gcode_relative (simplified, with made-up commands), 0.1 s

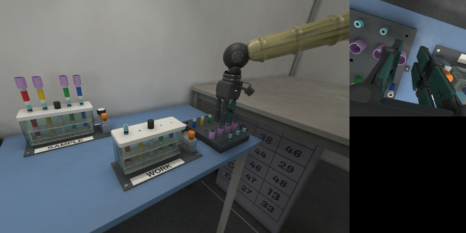R 631 -278 998, 0 1 -100, -2 100 1, 26. Camera 272 218 1244, 74 -53 -40, -56 -83 6

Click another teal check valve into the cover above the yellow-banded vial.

G91 G1 X-2.9 Y-15.7 Z-11.2
